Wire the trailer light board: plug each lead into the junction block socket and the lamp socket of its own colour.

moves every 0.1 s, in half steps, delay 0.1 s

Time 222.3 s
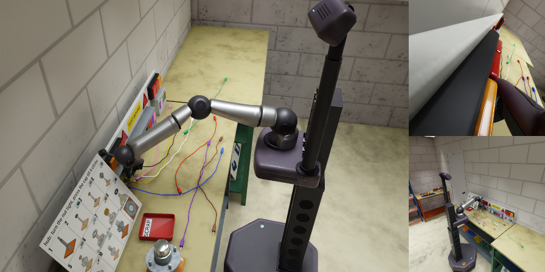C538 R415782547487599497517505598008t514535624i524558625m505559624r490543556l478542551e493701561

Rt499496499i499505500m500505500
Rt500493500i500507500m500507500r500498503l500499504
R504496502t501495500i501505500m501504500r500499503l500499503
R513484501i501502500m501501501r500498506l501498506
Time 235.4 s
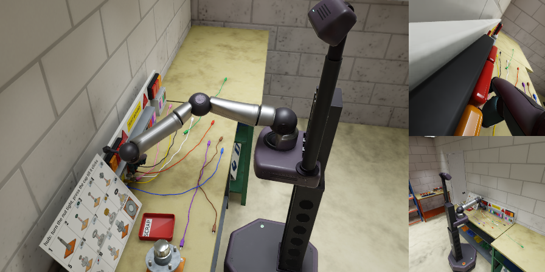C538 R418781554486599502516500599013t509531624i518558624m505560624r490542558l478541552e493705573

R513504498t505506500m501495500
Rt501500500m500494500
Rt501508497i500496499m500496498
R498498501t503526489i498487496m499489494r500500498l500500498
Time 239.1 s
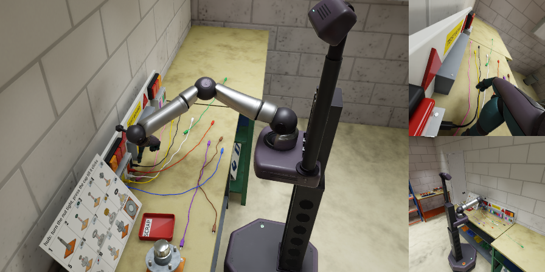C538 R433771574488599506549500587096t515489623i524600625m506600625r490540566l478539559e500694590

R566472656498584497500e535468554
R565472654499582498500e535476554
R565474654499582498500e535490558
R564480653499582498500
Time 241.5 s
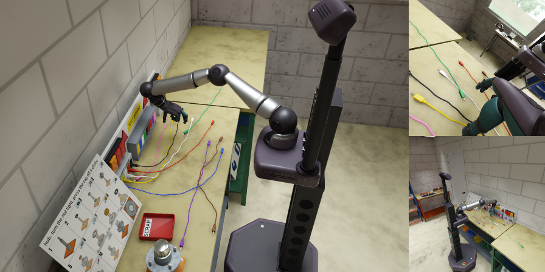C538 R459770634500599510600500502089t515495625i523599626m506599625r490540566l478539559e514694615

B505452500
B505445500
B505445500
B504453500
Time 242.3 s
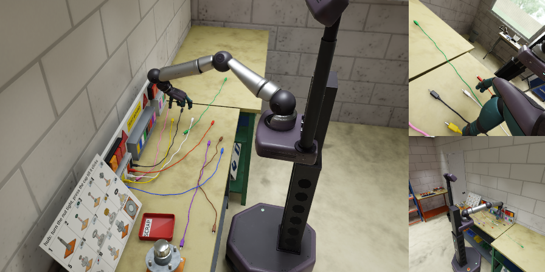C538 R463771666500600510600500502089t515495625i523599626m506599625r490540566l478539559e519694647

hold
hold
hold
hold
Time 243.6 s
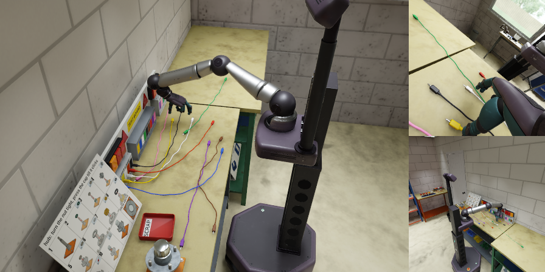C538 R462780665500600510600500502089t515495625i523599626m506599625r490540566l478539559e517700646

hold
hold
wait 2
R499506503500502500500
R498516504500506500500
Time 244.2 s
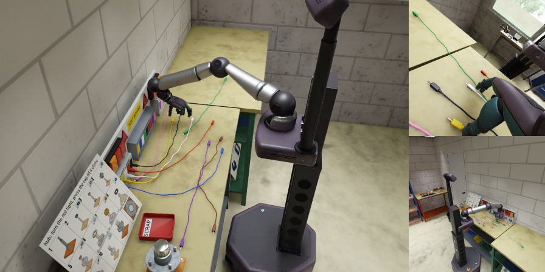C538 R462782665500599510600500502089t515495625i523599626m506599625r490540566l478539559e516701646

R493530507500508500500
R491542508500510500500
R493542507501508502500
R496540505
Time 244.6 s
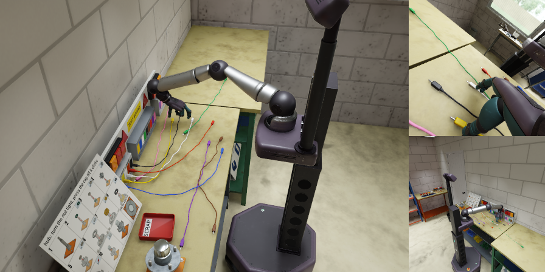C538 R461788666501600510600500497089t515495625i523599626m506599625r490540566l478539559e514708644

R499528503
R500518500t500505500i500495500m500494500
R502510499t500511500i500488500m500488500
R502506499t500510500i500489500m500488500
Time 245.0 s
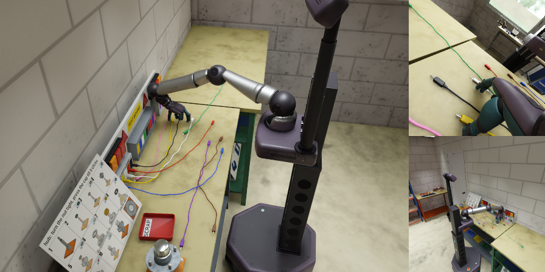C538 R460792667500599510600500496082t515498625i523595626m506595625r490540566l478539559e513711644

Rt500510500i500489500m500488500
Rt500510500i500489500m500488500
Rt500510500i500489500m500488500
Rt500509500i500488500m500488500
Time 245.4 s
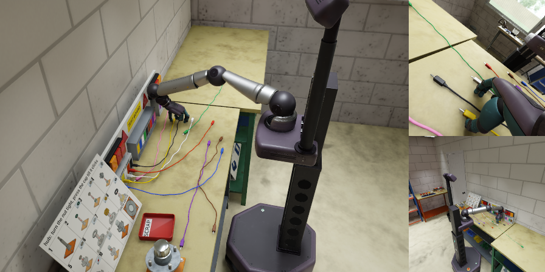C538 R460793667500599510600500496052t515512625i523579626m506578625r490540566l478539559e513711644

Rt500509500i500488500m500489500
Rt500510500i500494500m500495500
Rt500504500m500499500
Rt501511497i500492498m500493498r500501499l500500499
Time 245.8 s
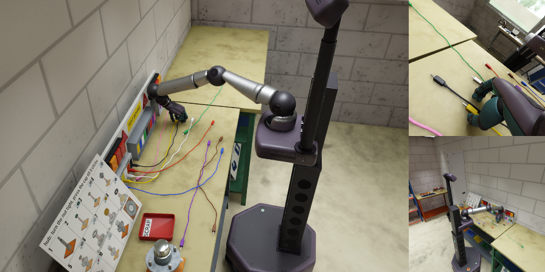C538 R460793667500599510600500496029t515523625i523568626m506567625r490540566l478539559e513711644

Rt500505500i500497500m500498500r500501500l501500500
Rt501511498i500495499m500496499r500500499l501500499
Rt500499501i500502501m500502501r500500501l500500501
hold
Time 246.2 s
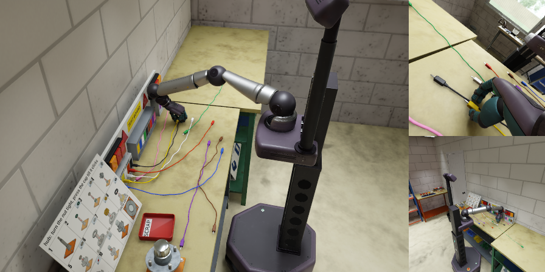C538 R460793667500599510600500496018t515530624i523563625m506564625r490540565l479539559e513711644

hold
Ri500501500
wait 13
R502498499500506500500
R499498498500510500500
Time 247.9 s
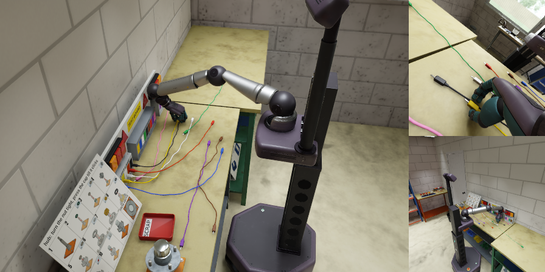C538 R460793667500599510600500496022t515528625i524565626m506565625r490540566l478539560e513711644

R498498497500514500500
R498498497500512500500
R501500497
R502502499500504500500t500506500i500494500m500495500
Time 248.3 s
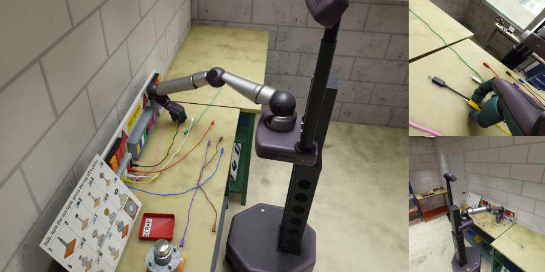C538 R460793667501599510599500489022t515528625i524565626m506565625r490540566l478539560e512713643

hold
R502502499t500506500i500494500m500495500
R502502499t500505500i500494500m500495500
Rt500500499m500495500
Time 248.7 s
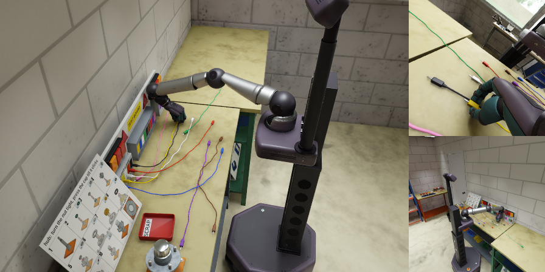C538 R460793667501599510599500488012t515533625i524560626m506561625r490540566l478539560e512714642

Rt500500499i500499499m500494499
Rm500494499
Rm500494500
Ri500499500m500499500
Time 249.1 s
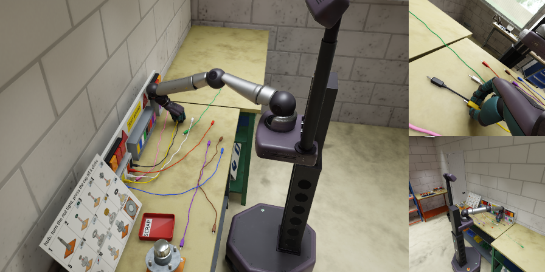C538 R460793667501599510599500488011t515531625i524558626m506557626r490540566l478539560e512714642

Rt501519494i498491497m499492495r500500499l501500499
Rt504535485i496482493m499484491r500500497l501500497
Rt506545475i495477489m498478487
Rr500500497l501500497
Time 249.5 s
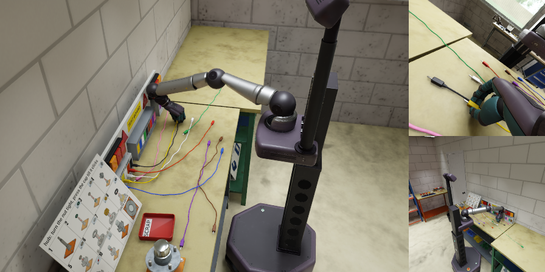C538 R460793667501599510599500488007t516534624i523556625m507556625r490540565l479539559e512714642

Ri496477489r500500497l501500497
Rt506544474m497477486r500500497
Rr500500497l500500498
Ri496476488r500500497l500500498
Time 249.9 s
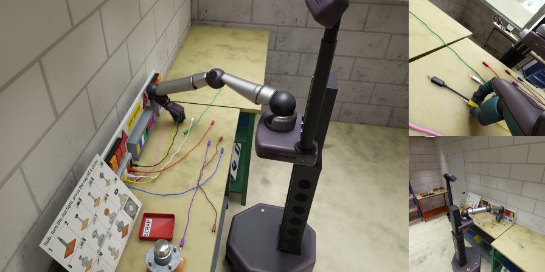C538 R460793667501599510599500488006t516535624i523556625m507556625r490540561l480539555e512714642

hold
Ri496475488m498476486r499501498l500501498
R504494495
R505478494500498500500
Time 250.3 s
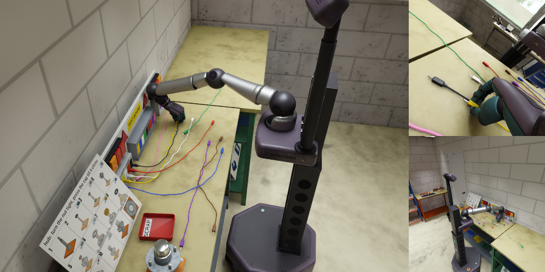C538 R460793667501599511599500488006t516535624i523556626m506556626r490540558l479540552e512714642

R510452483502490499500t506545474r500501499l500501499
R518422466504476499500
R527402440510456500500
R532398417513438501500m497475485r500502499l500501500
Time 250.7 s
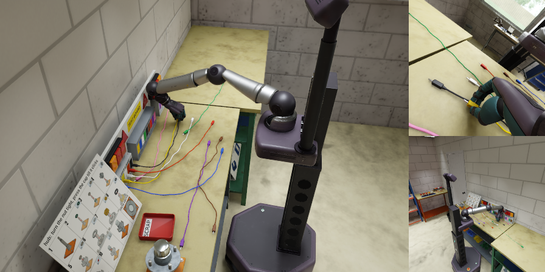C538 R461788665501599511600500493006t515535624i523556626m507556626r490541557l478541551e514707644

R530414396516424501500
R518440378517418503500
R504466366516416506500
R493486359515416507500
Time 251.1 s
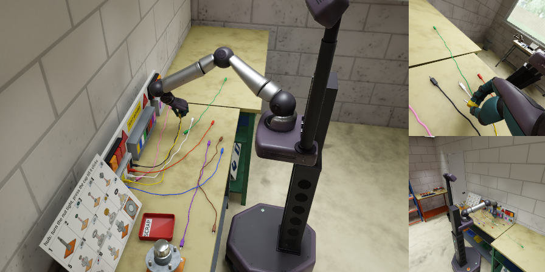C538 R464773650494598519595500530006t515535624i523556626m507556626r490543556l478542551e520685643

R487498358514416510500
R483504356512416511500
R480506358511416512500
R472508361509416513500
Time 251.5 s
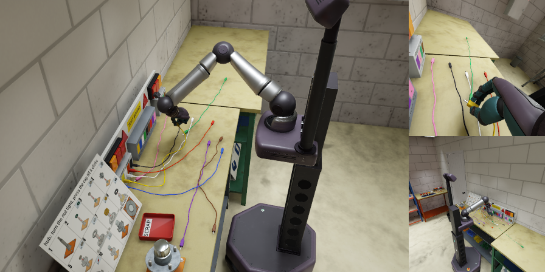C538 R461772624477595520566500575006t515535624i523556626m507556626r490543556l478542551e517674630

R457512371507418514500
R438516382506420515500
R420522395503434515500e464528455
R409528403501452512500
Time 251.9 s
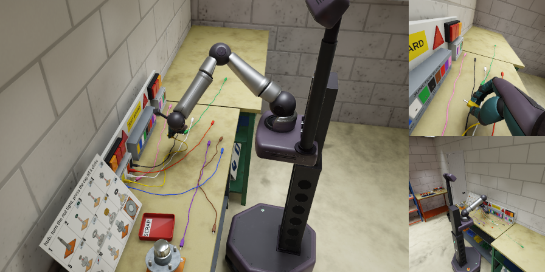C538 R453774603463592511526499597006t515535624i523556626m507556626r490543556l478542551e513674621

R405534419500472507500
R411542445
R428540470
R449532489
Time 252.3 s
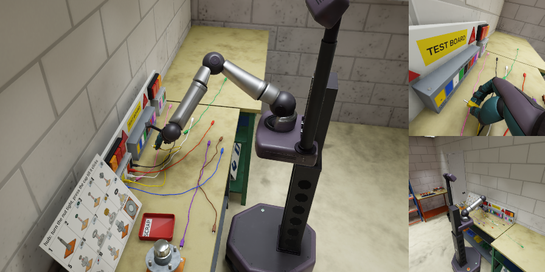C538 R437780590458591504509500600006t515535624i523556626m507556626r490543556l478542551e505684613

R471520496
hold
hold
hold
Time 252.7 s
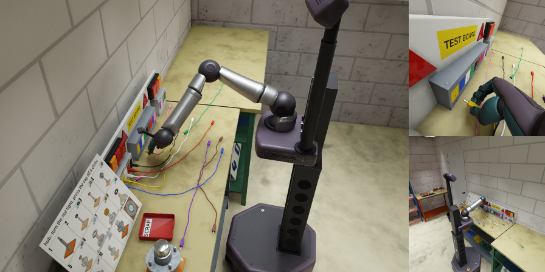C538 R432783589458591504509500600006t515535624i523556626m507556626r490543556l478542551e503687611

hold
hold
R501498502
hold
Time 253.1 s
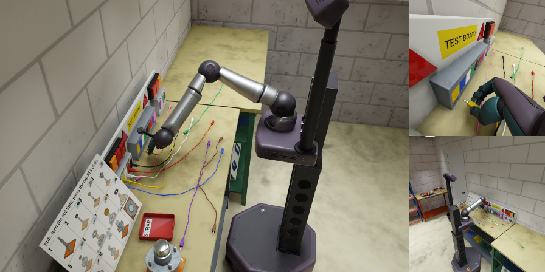C538 R432783589458591504509500600006t515535624i523556626m507556626r490543556l478542551e503687611

R497496502499502491500
R492494503498502480500
R483490504497504463500
R475488505494504453500
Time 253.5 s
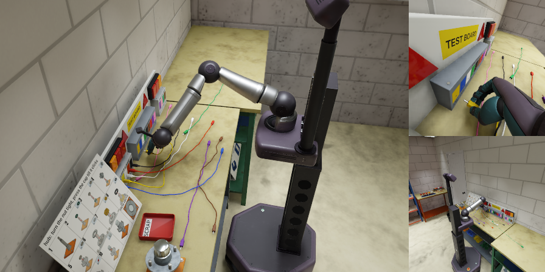C538 R431783589464593504510500599006t515535624i523556626m507556626r490543556l478542551e502689611

R473488507494504453500
R476490507494504463500
R483492504497502478500
R491496504
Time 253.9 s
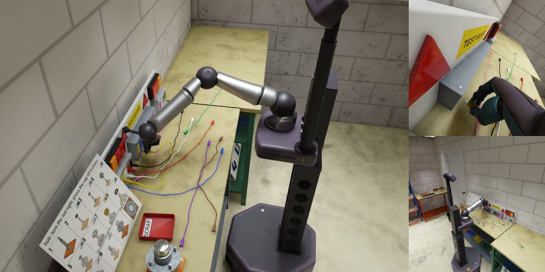C538 R427782589487599502512500599006t515535624i523556626m507556626r490543556l478542551e500695607

R494496502
R497498502
R497498502
hold
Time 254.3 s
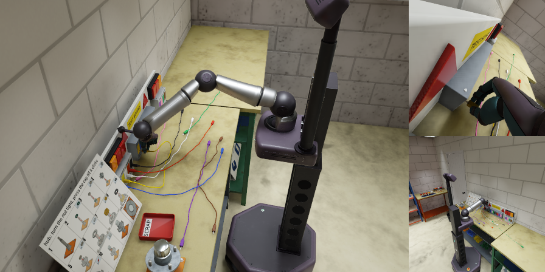C538 R426781590490599501512500599006t515535624i523556626m507556626r490543556l478542551e499696606

R499498503
R497498502
R495498503
R494498502
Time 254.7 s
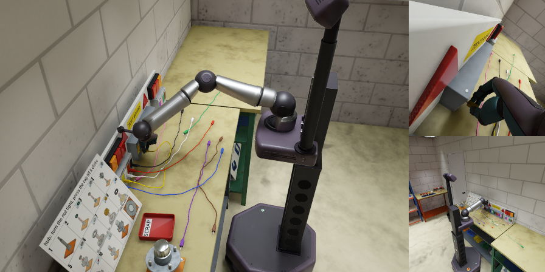C538 R426781590490599502512500599006t515535624i523556626m507556626r490543556l478542551e499696605

R495498503
hold
hold
hold
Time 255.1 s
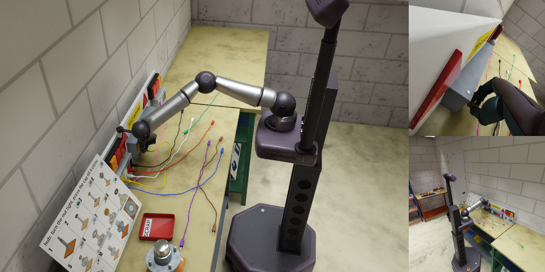C538 R425781590490599502512500599006t515535624i523556626m507556626r490543556l478542551e499697605

hold
R497498502499500503500
R492498503499500506500
R488498504
R483496504
